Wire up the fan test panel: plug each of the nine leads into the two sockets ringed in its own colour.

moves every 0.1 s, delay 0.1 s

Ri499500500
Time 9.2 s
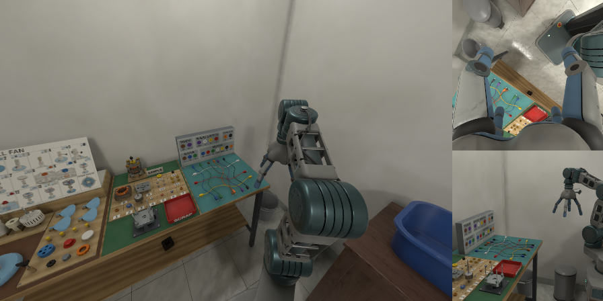C531 R553597359500600500409500459160t500407658i593500658m500593658r407500658e546556291

Ri498500500
Ri480500506
Ri480500506
Ri479500505
Ri479500503
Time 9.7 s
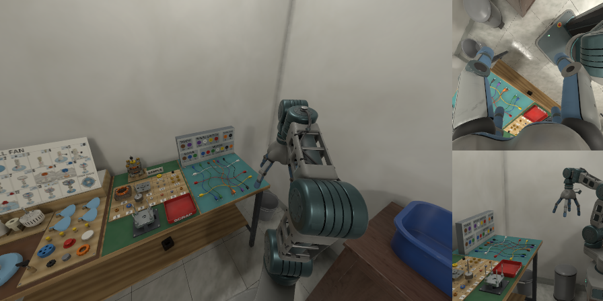C531 R553597359500600500409500459160t500407658i576500663m500593658r407500658e546556291

Ri479500502
Ri479500501
Ri479500499
Ri479500498
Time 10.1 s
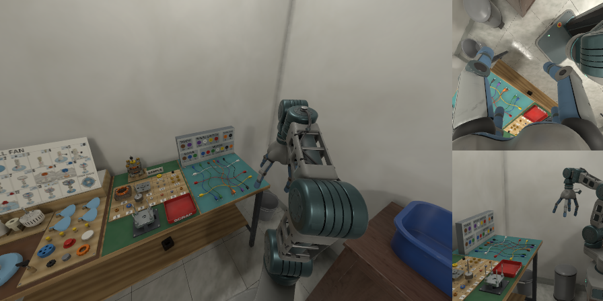C531 R553597359500600500409500459160t500407658i552500665m500593658r407500658e546556291

Ri480500497
Ri480500496
Ri480500494
Ri481500493
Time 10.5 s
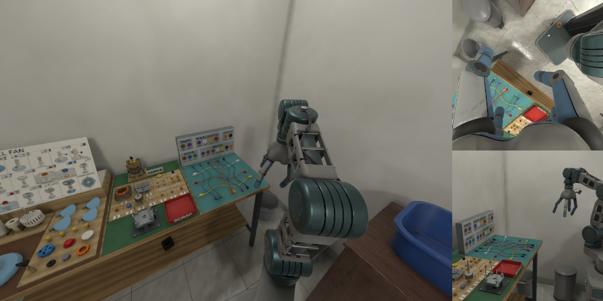C531 R553597359500600500409500459160t500407658i528500662m500593658r407500658e546556291

Rt500505499i481500492m500501498r499500498
Rt500518504i482500491m500489503r511500503
Rt500537507i483500490m500480506r520500506
Rt500537504i484500489m500480506r520500506
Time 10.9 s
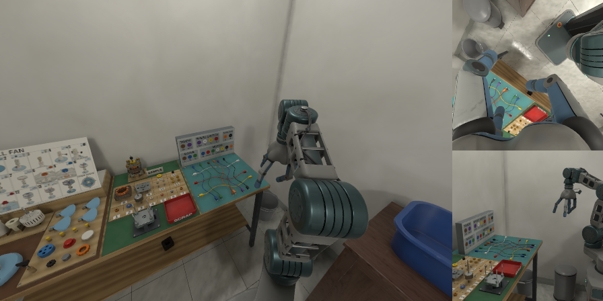C531 R553597359500600500409500459151t500419660i505500652m500588659r412500659e546556291

Rt500537499i484500488m500479504r521500504
Rt500535494i485500487m500479502r521500502
Rt500527495i486500487m500479502r521500502
Ri490500488m500479500r521500500
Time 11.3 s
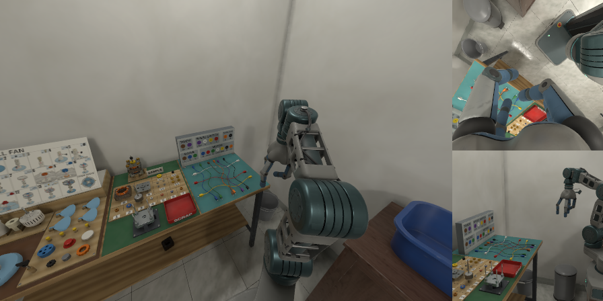C531 R553597359500600500409500459076t500468660i487500638m500562664r438500664e546556291

Ri493500491m500479499r521500499
Ri496500492m500479497r521500497
Ri498500493m500480496r520500496
Ri498500494m500480495r520500495
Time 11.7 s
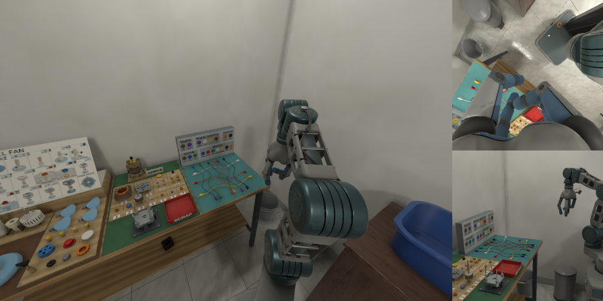C531 R553597359500600500409500459041t500478658i478500627m500537663r463500663e546556291

Ri499500494m500483496r519500494
Ri499500494m500489497r519500493
R500497500i499500494r518500492
R500490500i498500493r518500491e500491500
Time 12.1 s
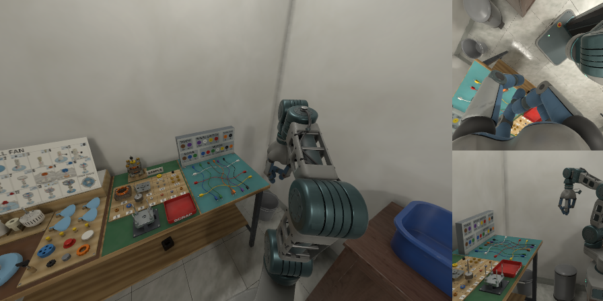C531 R553597359500600500409500459022t500478658i478500620m500519658r481500658e546556291

R500482500i498500492r518500491e500482500
R500476500i497500491r517500490e500477500
R500475500i498500491r517500490e500478501
R500478500i498500491r517500490e500479500
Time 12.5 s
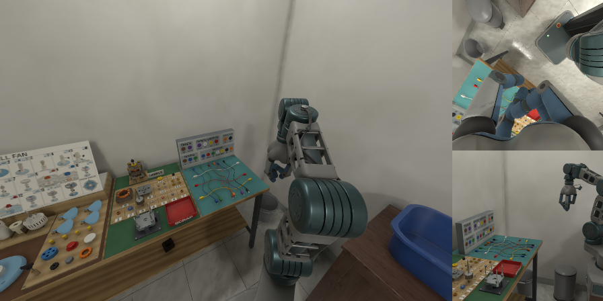C531 R553596359500600500409500459021t500478658i477500611m500518658r490500653e546557291

R500485500i499500492r516500489e500480498
Ri500500493r515500488
Ri500500495r515500487
Rr514500487
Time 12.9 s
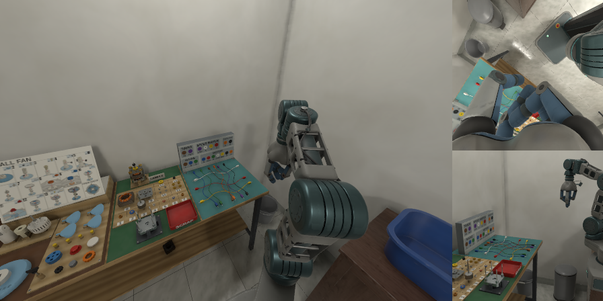C531 R553598359500600500409500459021t500478658i476500600m500518658r507500641e546556291

Ri500500499r513500486
Rr511500486
Rr510500487
Rr509500488 B500500495
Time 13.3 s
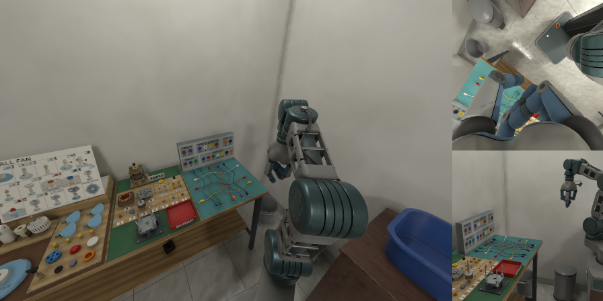C531 R553597359500600500409500459021t500478658i478500598m500518658r516500632e546556291

Rr508500488 B500500484
Rr507500488 B500500468
R501500500r507500488 B500500454
Rr507500488 B500500443
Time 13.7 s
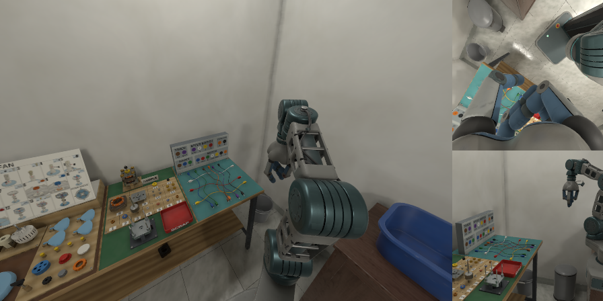C531 R553597359500600500409500459021t500478658i478500596m500518658r518500626e545556291

R501500500r507500488 B500500435
Rr507500488 B500500429
Rr506500488 B500500427
Rr506500488 B500500427
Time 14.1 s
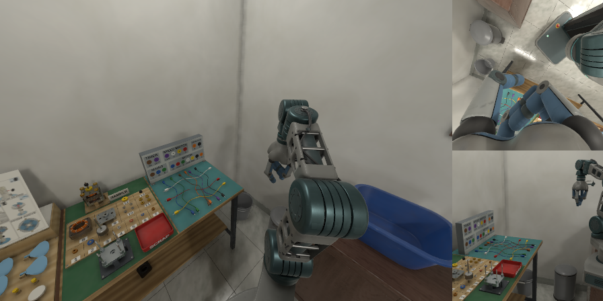C531 R553597359500600500409500459021t500478658i478500595m500518658r518500624e545556291

Rr507500488 B500500431
Rr507500487 B500500437
B500500447
B500500460
